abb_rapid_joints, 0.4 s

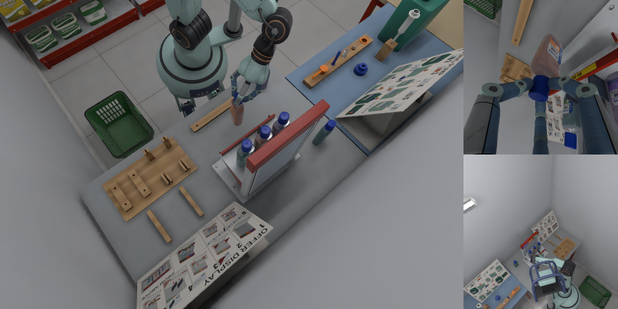R joints -30 -10 123 -35 70 29, 307 36 233, 13 -46 -88, 96 27 0, 27, tips 0 -21 146, 18 10 146, -19 11 145. Torso joints 185. Base. Camera 726 -189 975, -31 15 -94, 41 91 1
MoveAbsJ [-29.5,-10.1,122.5,-35.1,69.8,29.4], vmax, fine, tool0;
g_MoveTo 26.8;
Set_thumb [0.0,-21.4,145.5];
Set_index [18.5,10.3,145.7];
Set_middle [-18.7,10.6,145.2];
Set_torso [185.4];
Set_base [0.0,0.0,0.0];

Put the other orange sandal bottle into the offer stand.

MoveAbsJ [-26.4,-19.6,124.1,-35.3,63.5,-0.1], vmax, fine, tool0;
g_MoveTo 12.3;
Set_thumb [0.0,-10.5,141.2];
Set_index [4.1,2.1,138.2];
Set_middle [-6.6,2.8,139.2];
Set_base [-0.1,0.0,0.0];
